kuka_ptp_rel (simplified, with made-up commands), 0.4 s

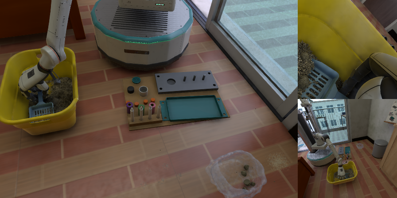R joints 34 76 74 88 -28 -54, 605 -466 69, -10 -11 -99, 46 -89 5, 16, tips 21 46 177, 31 83 180, 6 82 179, -15 59 157, -31 63 143. Torso joints 24. Base. Camera 1213 119 895, -62 -2 -78, -9 100 4

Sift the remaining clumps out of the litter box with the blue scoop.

PTP_REL {A1 0.79, A2 1.45, A3 0.02, A4 -13.79, A5 2.65, A6 14.87}
GRIP(1.4)
